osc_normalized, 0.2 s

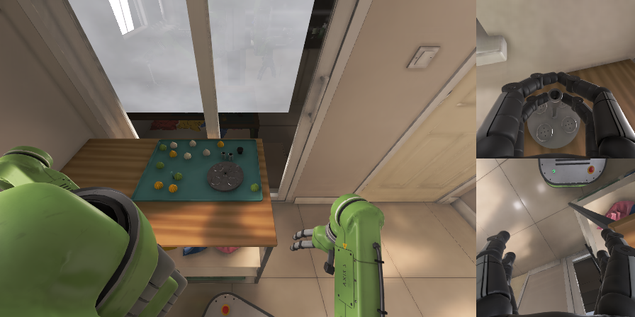R 369 -120 60, 0 0 -100, 0 100 0, 126, tips 18 -74 147, 18 74 147, -18 74 147, -18 -74 147. L 113 828 216, -12 83 -54, 99 15 0, 0, tips 18 7 143, 18 -4 142, -18 -16 146, -18 15 146. Base. Head 25 46. Camera 104 36 668, 63 29 -72, 42 -91 0

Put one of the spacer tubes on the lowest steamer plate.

[0.000, 0.000, 0.000, 0.000, 0.000, 0.000, -1.00, 0.000, 0.000, 0.000, 0.000, 0.000, 0.000, 0.000, 0.000, 0.000, 0.000, 0.000, 0.000, -0.001, 0.002, -0.121, 0.000, 0.000, 0.000, 1.00, 0.000, 0.000, 0.000, 0.000, 0.000, 0.000, 0.000, 0.000, 0.000, 0.000, 0.000, 0.000, 0.000, 0.000, 0.000, 0.000, 0.000]
